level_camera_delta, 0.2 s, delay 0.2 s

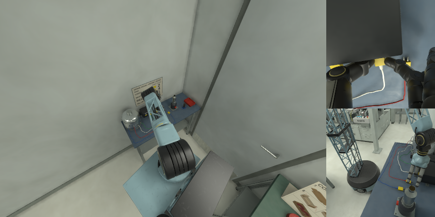R -86 1163 975, -3 100 4, 93 1 36, 19, tips 0 -25 175, 30 107 171, 0 18 177, -30 107 171. Camera 1220, 0 75 66, 100 0 0

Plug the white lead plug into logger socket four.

R496500507501500500485t500522491i500501499m500469484r500501499
